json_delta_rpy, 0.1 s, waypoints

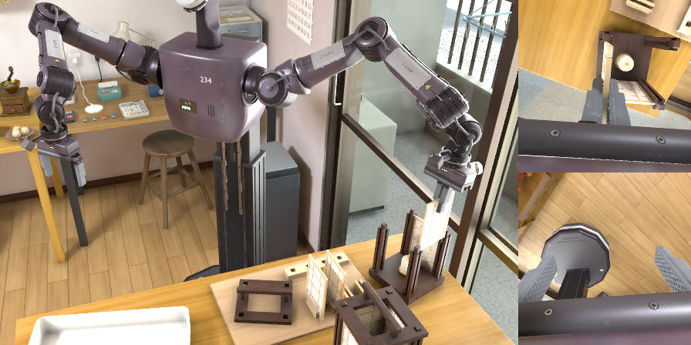R 451 -256 1077, 0 0 -100, 0 -100 0, 110. L 186 721 1096, 15 -8 -99, -49 -87 0, 4. Base. Camera 1355 784 1879, -76 -37 -53, -43 90 -1

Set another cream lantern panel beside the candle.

{"right": {"position": {"x": 0.3, "y": 0.5, "z": 0.1}, "rotation": {"roll": 0.1, "pitch": -0.1, "yaw": 0.0}}, "left": {"position": {"x": 0.0, "y": 0.1, "z": -20.1}, "rotation": {"roll": -0.2, "pitch": 0.2, "yaw": 0.2}, "grip": 0.06}, "base": {"forward": 0.0, "left": -0.2, "turn_left": 0.0}}
